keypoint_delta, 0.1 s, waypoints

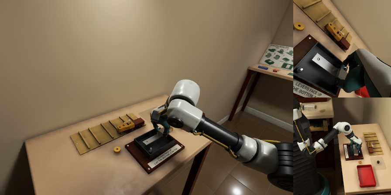R 94 392 463, 22 97 4, -62 11 78, 15, tips 16 26 124, 16 68 125, 7 45 63, -10 43 56, -22 42 51. Base. Camera 1313, 4 47 88, 100 -9 0

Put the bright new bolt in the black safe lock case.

R500500501488502513504498491t500516496i502484496m500500500r500500500l501499501 B500500500
